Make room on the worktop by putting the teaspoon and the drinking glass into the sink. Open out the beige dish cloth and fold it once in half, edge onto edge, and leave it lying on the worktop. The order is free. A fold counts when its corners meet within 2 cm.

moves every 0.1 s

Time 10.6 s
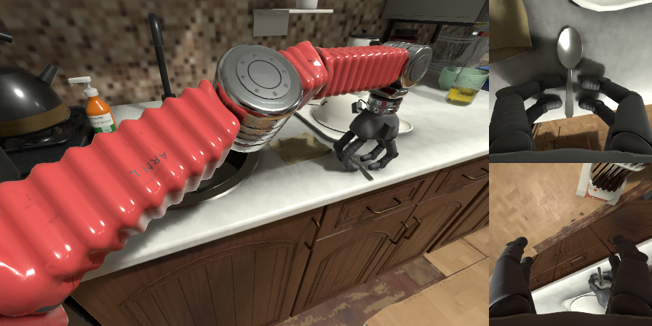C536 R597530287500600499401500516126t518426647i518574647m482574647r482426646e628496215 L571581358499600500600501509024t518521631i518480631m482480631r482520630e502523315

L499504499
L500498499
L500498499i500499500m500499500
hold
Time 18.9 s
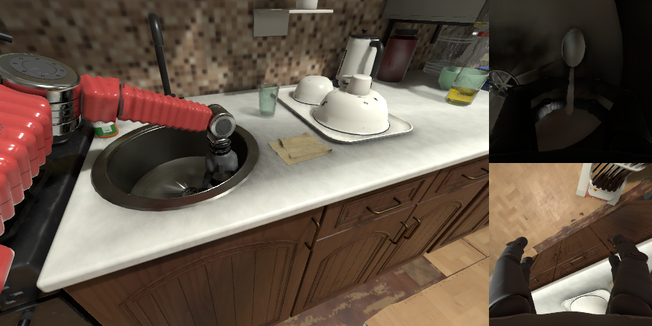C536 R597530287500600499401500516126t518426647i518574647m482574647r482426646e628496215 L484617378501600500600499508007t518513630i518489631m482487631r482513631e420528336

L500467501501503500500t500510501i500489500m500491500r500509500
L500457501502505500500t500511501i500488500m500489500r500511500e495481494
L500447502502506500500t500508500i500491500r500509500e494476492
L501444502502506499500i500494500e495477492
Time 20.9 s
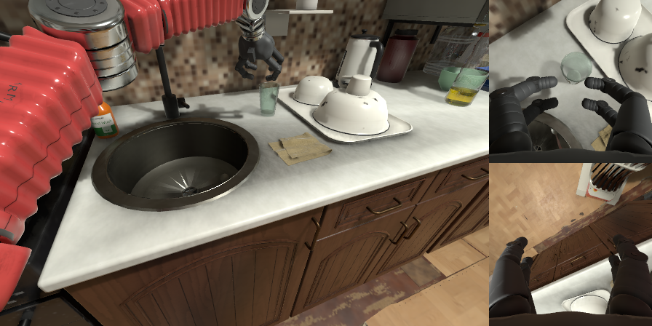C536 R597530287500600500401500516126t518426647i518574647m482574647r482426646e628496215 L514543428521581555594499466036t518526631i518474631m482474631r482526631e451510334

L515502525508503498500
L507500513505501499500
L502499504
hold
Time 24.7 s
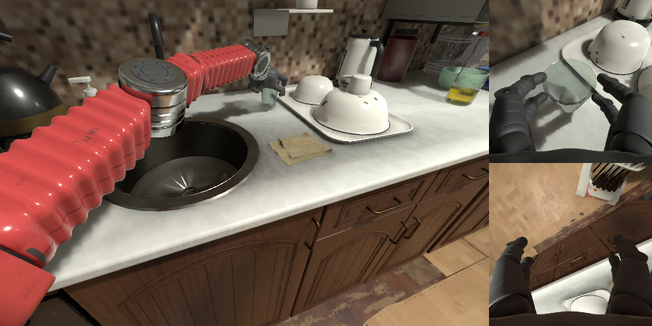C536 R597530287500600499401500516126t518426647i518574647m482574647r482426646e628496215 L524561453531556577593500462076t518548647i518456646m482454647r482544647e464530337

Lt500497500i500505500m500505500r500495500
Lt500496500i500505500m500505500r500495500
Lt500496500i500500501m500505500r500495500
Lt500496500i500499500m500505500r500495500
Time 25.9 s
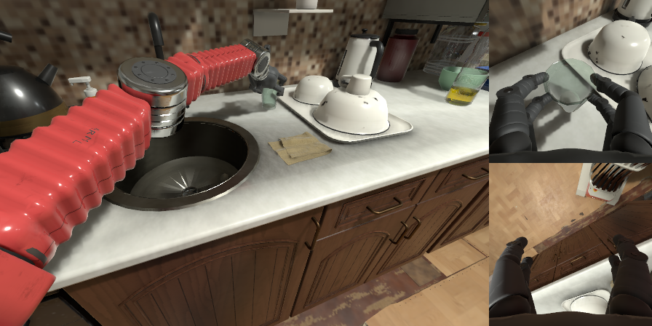C536 R597530287500600499401500516126t518426647i518574647m482574647r482426646e628496215 L524561453531556577593500462060t518536647i518460646m482465646r482535646e464530337

Lt500482496i500526495m500526493r500475494
Li500523495
Li500522496
hold
Lm500524494
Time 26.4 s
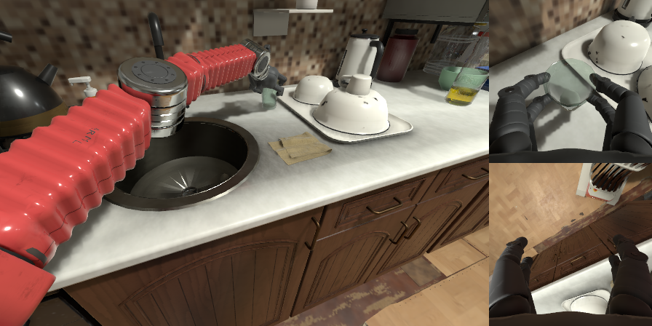C536 R597530287500600499401500516126t518426647i518574647m482574647r482426646e628496215 L524561453531556577593500463057t519535646i518462646m482466646r482534646e464530337

hold
hold
L499495497
L497492493
L494490486499500500500
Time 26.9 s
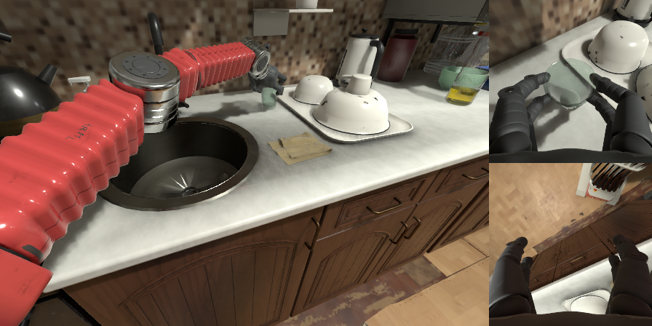C536 R597530287500600499401500516126t518426647i518574647m482574647r482426646e628496215 L524560452531556577593500463057t519535646i518462646m482466646r482534646e461528337

L491492478
L489495472498500500500e462473498
L487498468498500501500
L486497465498500501500
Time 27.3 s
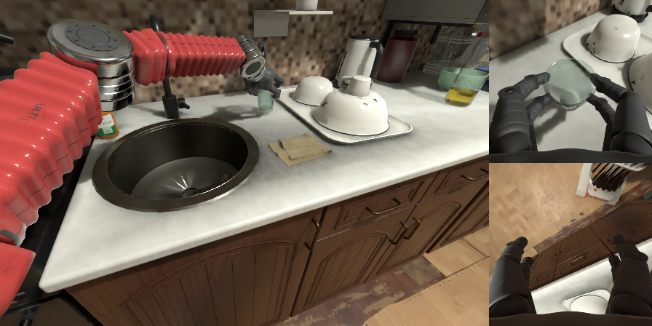C536 R597531287500600499401500516126t518426647i518574647m482574647r482426646e628496215 L519559439530558576593500463057t519535646i518462646m482466646r482534646e445518337

L486500466498500501500e465490496
L490499473498500500500e473496497
L493500481e482499498
L496500486
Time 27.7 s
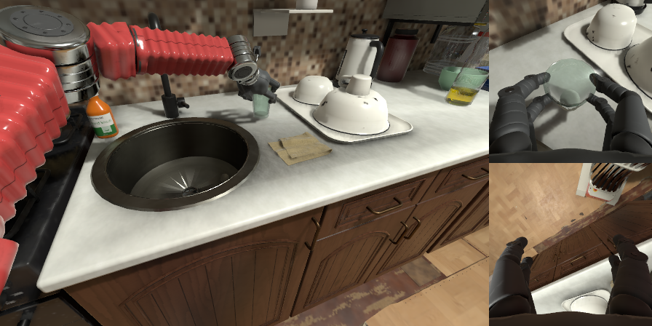C536 R597530287500600499401500516126t518426647i518574647m482574647r482426646e628496215 L514559429530559575593500463057t519535646i518462646m482466646r482534646e433514335

L496504489
L498503494
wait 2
L499498499
Lt500486497i500520497m500522495r500480495
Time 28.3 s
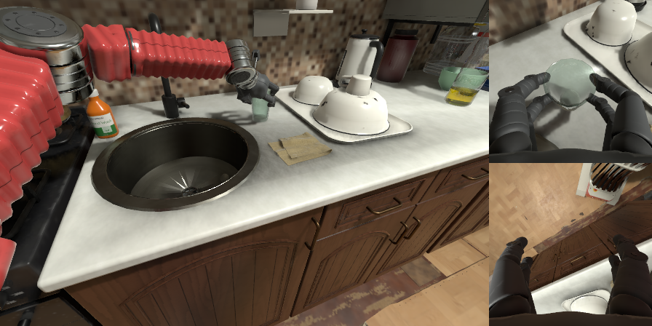C536 R597530287500600499401500516126t518426647i518574647m482574647r482426646e628496215 L514561427530560574593500463057t519535646i518462646m482466646r482534646e431514335

L499498499499500501500t500493499i500509499m500510498r500491498
Lt500501500i500500501m500500501r500500501
L500497500495500503500i500499500m500499500r500501500
L500497501489500504500t500501500
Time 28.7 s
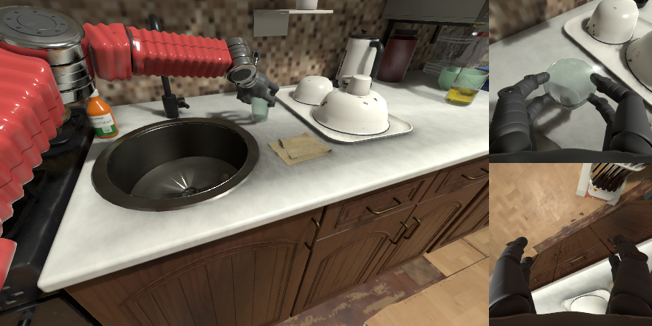C536 R597530287500600499401500516126t518426647i518574647m482574647r482426646e628496215 L514561427529561573593500463060t519537646i518460647m482465647r482535647e432514335

L500497502486500505500i500499500m500500499r500500499
L500497501485500506500t500502500i500498500m500499500r500502500
L500497500484500507500t500506500i500495500m500493500r500507500
L501496500485500506500t500507500i500495500m500492500r500508500
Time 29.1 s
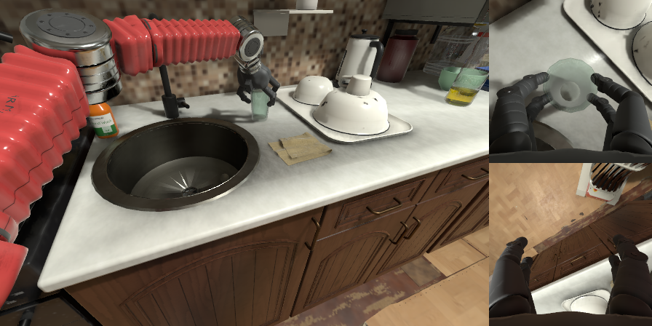C536 R597530287500600499401500516126t518426647i518574647m482574647r482426646e628496215 L514561427522580556593500463064t519539646i518459647m482463646r482537646e443515336

L501498500490500504500t500505500i500497500
Lt500502500i500499500
Li500501500
hold
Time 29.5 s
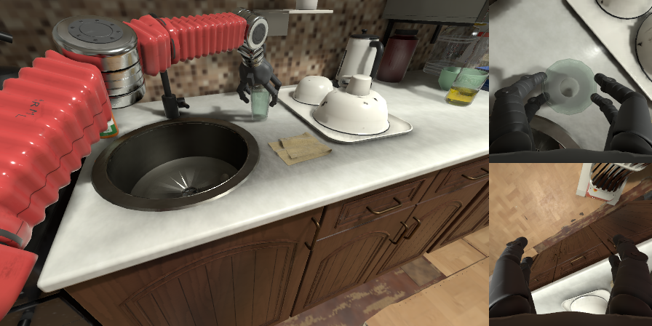C536 R597530287500600499401500516126t518426647i518574647m482574647r482426646e628496215 L514561427519585549593500463072t519544646i518456647m482457646r482543646e449516336

Lt500499500m500501500r500499500
Lt500496500i500504500m500505500r500495500
Lt500495500i500505500
Lt500495500i500505500m500505500r500495500
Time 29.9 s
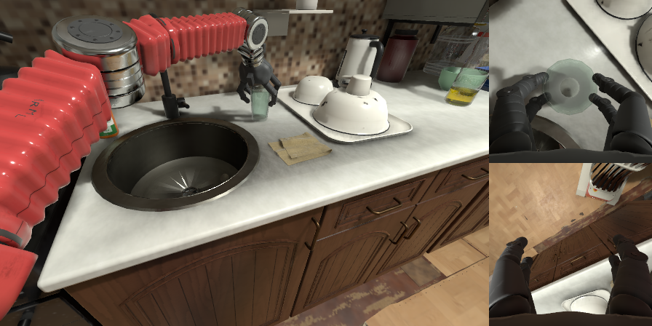C536 R597530287500600499401500516126t518426647i518574647m482574647r482426646e628496215 L514561427519585549593500463064t519540646i518460647m482461646r482539646e449516336

L500498499t500495500i500505500m500505500r500495500
Lt500495500i500505500m500505500r500495500
Lt500495500i500505500m500505500r500495500
Lt500495500i500499500m500505500r500495500
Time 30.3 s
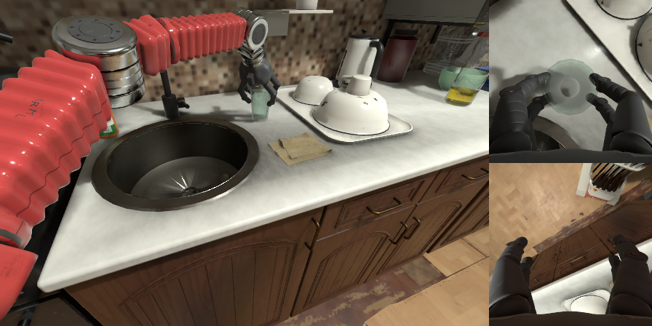C536 R597530287500600499401500516126t518426647i518574647m482574647r482426646e628496215 L514561427519585549593500463056t519535647i518463647m482466646r482534646e449516336

Lt499500500i500499500m500505500r500495500
Lt500501500m500499500r500495500
Lm500499500r500496500
Lt500494499i500508499m500507499r500494499
Lt500487498i500517497m500517497r500485497
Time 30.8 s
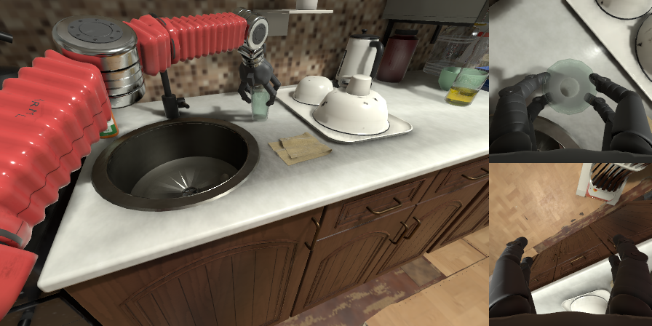C536 R597530287500600499401500516126t518426647i518574647m482574647r482426646e628496215 L514561427519585549593500463056t519534646i518463647m482466646r482531646e449516336

Lt500482496i500526494m500526493r500477493
Lt500483496r500477493
hold
hold
L498485497500498500500
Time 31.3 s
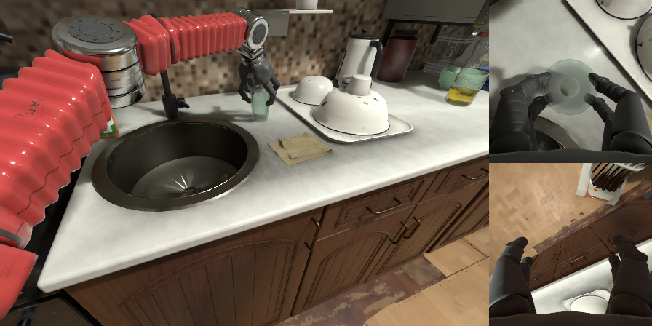C536 R597530287500600499401500516126t518426647i518574647m482574647r482426646e628496215 L514561427519585549593500463053t519533646i518464646m482468646r482529646e449516336

L494473494500495500500
L484470484500493500500e481477492
L472477475500492500500e463475491
L463486469499492500500e450479488
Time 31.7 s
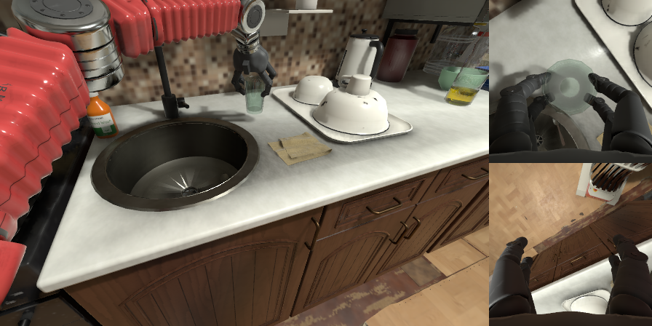C536 R597530287500600499401500516126t518426647i518574647m482574647r482426646e628496215 L507551421514585550596500472053t519533646i518464646m482468646r482529646e441508333

L461494467499492500500e450486488
L460498466499492500500e450490486
L460500467499492500500e454494485
L460506469499492500500e457499486
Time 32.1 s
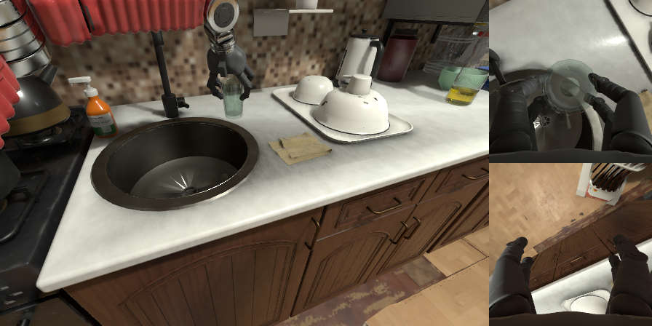C536 R597530287500600499401500516126t518426647i518574647m482574647r482426646e628496215 L490550408509585551599500484053t519533646i518464646m482468646r482529646e420503327

L464514473499491500500e463504488
L470527481499491500500
L479536490499492500500e481521501
L486534496499494500500e490521505
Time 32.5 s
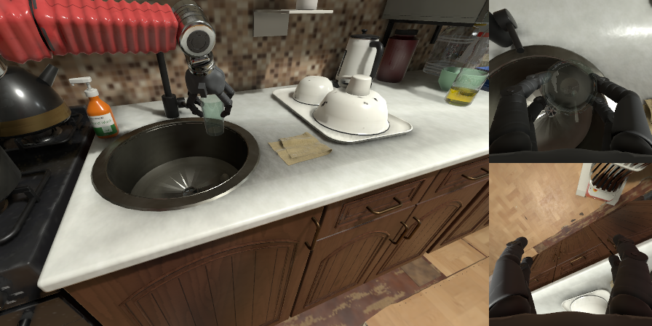C536 R597530287500600499401500516126t518426647i518574647m482574647r482426646e628496215 L477562400503586551600499496053t519533646i518464646m482468646r482529646e407508325

L492524498499495501500
L497510498
hold
hold
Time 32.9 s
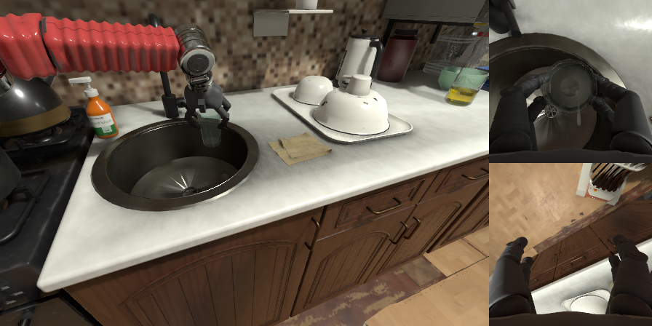C536 R597530287500600499401500516126t518426647i518574647m482574647r482426646e628496215 L475569399500586551600500500053t519533646i518464646m482468646r482529646e406511326

hold
hold
Le501492497
Le504485495
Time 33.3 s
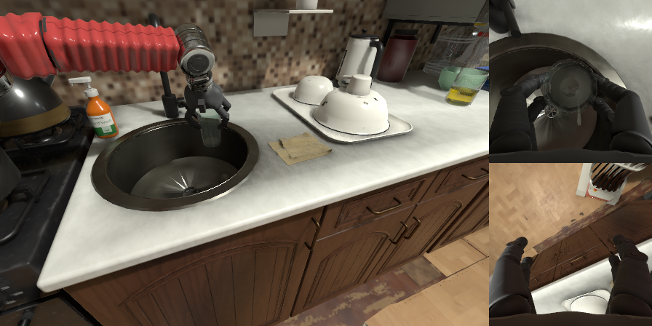C536 R597530287500600499401500516126t518426647i518574647m482574647r482426646e628496215 L475569399500586550600500500053t519533646i518464646m482468646r482529646e406510325

L500497499e507480494
Le507479493
Le509479493
Le510479492
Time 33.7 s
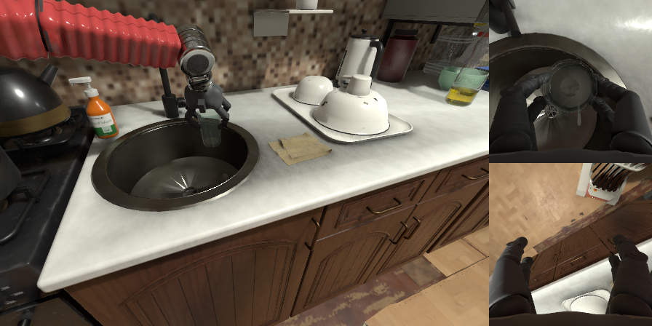C536 R597530287500600499401500516126t518426647i518574647m482574647r482426646e628496215 L475569399500586551600500500053t519533646i518464646m482468646r482529646e409502322

Le511479492
Le510482493
hold
hold
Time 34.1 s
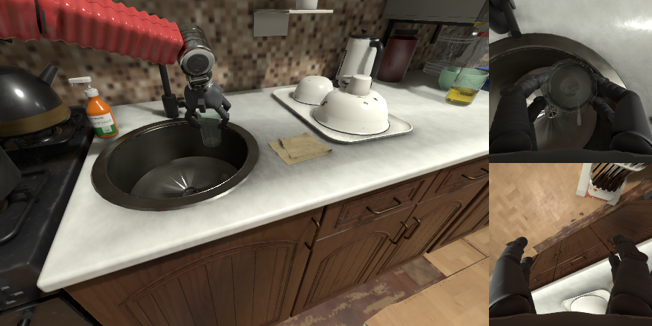C536 R597530287500600499401500516126t518426647i518574647m482574647r482426646e628496215 L475569399500586551600500500053t519533646i518464646m482468646r482529646e413495320

hold
L499498499
hold
L499499499
L498508501
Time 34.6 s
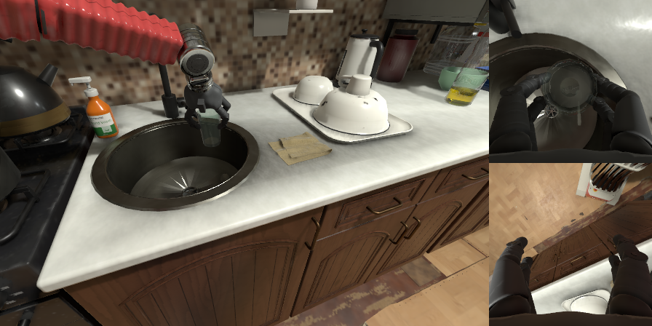C536 R597530287500600499401500516126t518426647i518574647m482574647r482426646e628496215 L475569399500586550600500500053t519533646i518464646m482468646r482529646e413495320

L496519504e492518508
L493528507501500499500e489529513
L492532508e489532513
L494526506e492527510
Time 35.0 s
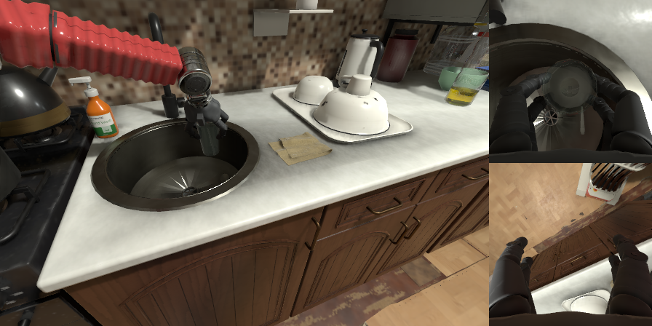C536 R597530287500600499401500516126t518426647i518574647m482574647r482426646e628496215 L472581402500586551600500500053t519533646i518464646m482468646r482529646e410505324

L496518504e494523508
L498508502e497512504
Le498505501
hold
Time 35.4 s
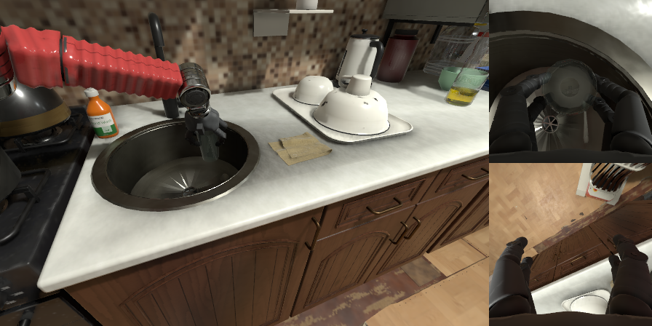C536 R597530287500600499401500516126t518426647i518574647m482574647r482426646e628496215 L471586404500586551600499500053t519533646i518464646m482468646r482529646e408511327

hold
hold
Le504493499
Le508487498
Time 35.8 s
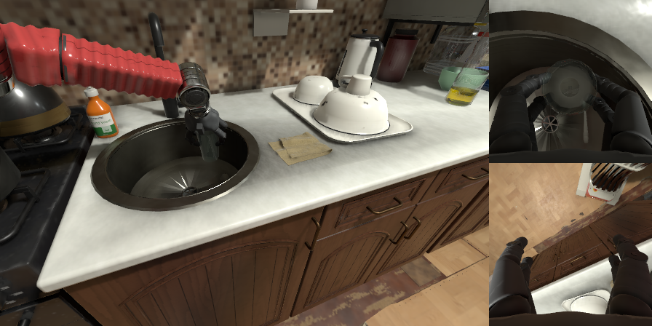C536 R597530287500600499401500516126t518426647i518574647m482574647r482426646e628496215 L471586404500586551600499500053t519533646i518464646m482468646r482529646e408510326

Le510483497
Le511483497
hold
hold
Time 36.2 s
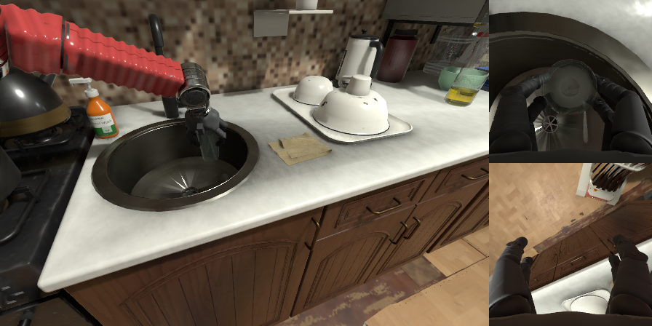C536 R597530287500600499401500516126t518426647i518574647m482574647r482426646e628496215 L471586404500586551600499500053t519533646i518464646m482468646r482529646e412504325

hold
hold
hold
L499513501496496500500e505512508
L499527503493493501500e507525514
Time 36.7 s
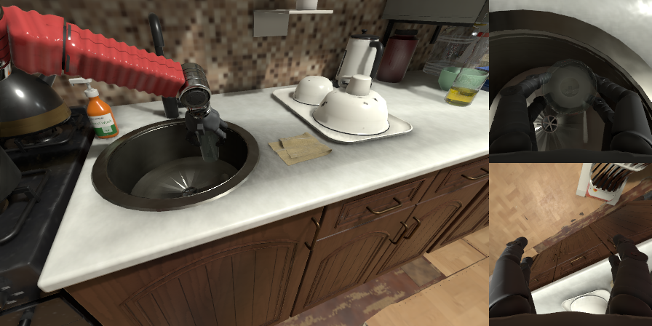C536 R597530287500600499401500516126t518426647i518574647m482574647r482426646e628496215 L471587404500586551600499501053t519533646i518464646m482468646r482529646e413506327

L500529503495495501500e504527513
L500519502499498500500e499522508
L499509500e497514504
L499506499e497512503
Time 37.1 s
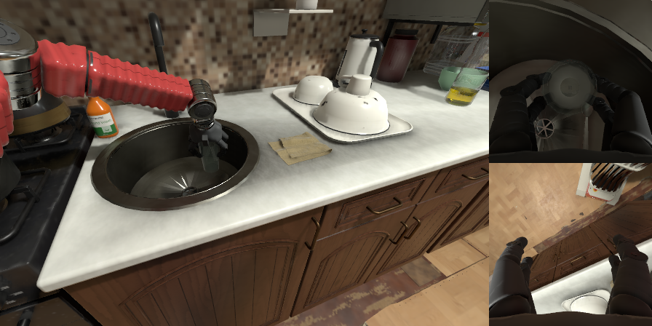C536 R597530287500600499401500516126t518426647i518574647m482574647r482426646e628496215 L471599405496589545600501507053t519533646i518464646m482468646r482529646e414516331

L500502500e497507501
Le498503500
hold
hold
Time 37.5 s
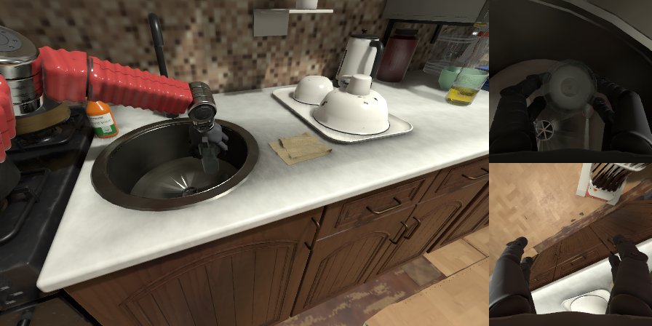C536 R597530287500600499401500516126t518426647i518574647m482574647r482426646e628496215 L471600405496589545600500507052t519533646i518464646m482468646r482529646e413517331

L500499499t500488498i500518497m500518496r500483496
Lt500496499i500506499m500506499r500494499e498503500
L500493499500500499500t500501500i500499500m500499500r500501500
L500486499e493503498
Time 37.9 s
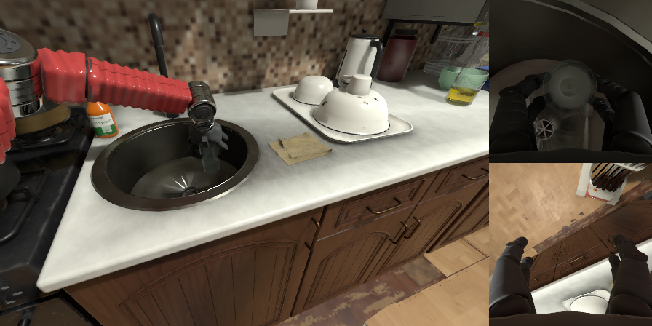C536 R597530287500600499401500516126t518426647i518574647m482574647r482426646e628496215 L471598405497589545600500507056t519534646i518463646m482466646r482531646e412518331

L500475499t500501500r500501500e489506497
L499468497i500499500m500499500e488507497
L500468496t500503500i500497500m500498500r500502500e492502497
L501473495t500507500i500493500m500493500r500508500e496499498
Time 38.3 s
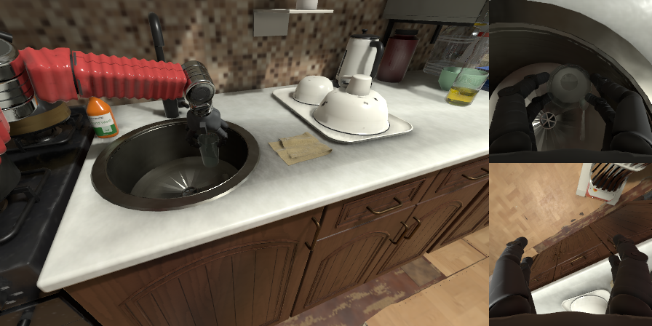C536 R597530287500600499401500516126t518426647i518574647m482574647r482426646e628496215 L471586404497589545600499507060t519537646i518460647m482464646r482533647e408520330

L501484496t500511500i500490500m500489500r500515500e499498499
Li500491500m500489500r500514500
L499499499i500495500m500493500r500509500
Li500499500
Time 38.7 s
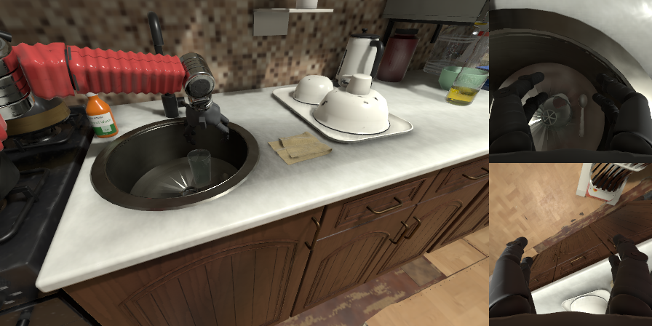C536 R597530286500600499401500516126t518426647i518574647m482574647r482426646e628496215 L471584403497589545600500507079t519547646i518452647m482453647r482547647e407519329

Li500501500
L502495498499503501500t499497500i500502500m500503500r500497500
L507485495496511504500t499493500i500506500m500506500r500494500
L513473492492520508500t500490500i500509500m500510500r500491500
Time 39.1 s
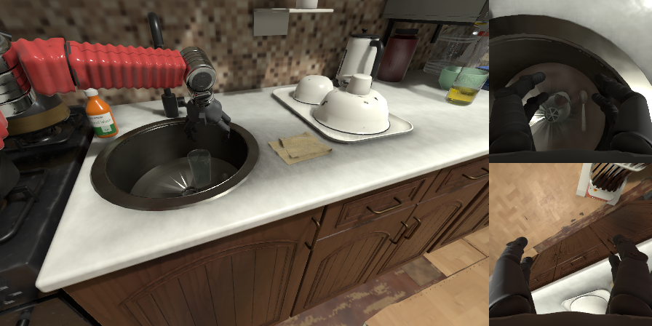C536 R597530286500600499401500516126t518426647i518574647m482574647r482426646e628496215 L473582402498590543600502500075t518544646i518453647m482455646r482545647e408518329

L519465489489527510500t500489500i500511500m500511500r500489500
L524463486487532511500t500489500i500512500m500512500r500488500
L525467485487536510500t500489500i500512500m500512500r500488500e526485504
L525473485488539509500t500488500i500512500m500512500r500488500e526488504
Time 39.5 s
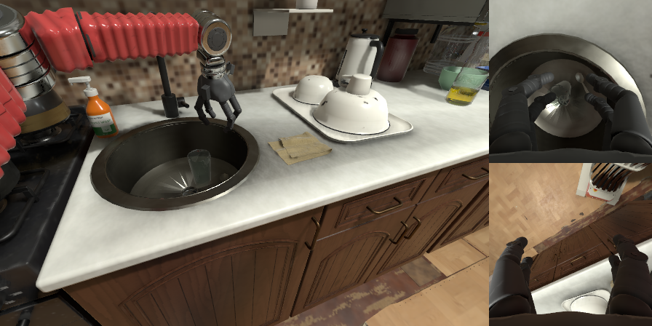C536 R597530287500600499401500516126t518426647i518574647m482574647r482426646e628496215 L484567396500597525584513448045t518529647i518468647m482470647r482531647e417512331

L524480486490541508500t500488500i500512500m500512500r500488500e523494504
L523487487492542506500t500495500i500512500m500507500r500490500e520499505
L524489488492543505500t500496500i500505500m500505500r500495500e522500505
L524490487492543504500t500498500i500505500m500504500r500496500e525501506
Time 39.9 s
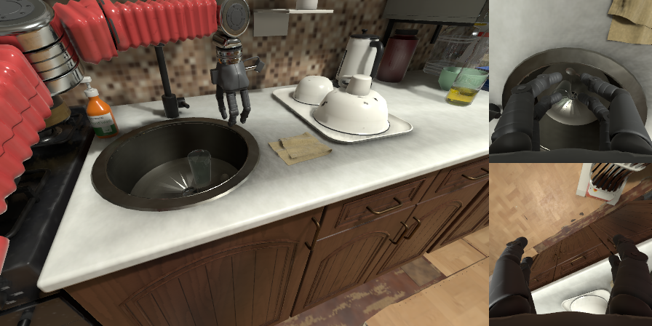C536 R597530287500600499401500516126t518426647i518574647m482574647r482426646e628496215 L494561390502599511536509407025t518521647i518479647m482479647r482520647e427511333

L525494487492543504500t500495499i500504498m500506498r500495498e528501505
L525497487493543504500t500499500i500501500m500501500r500499500
L527500486495543504500
L528503486497544503500i500500501m500499501r500501501
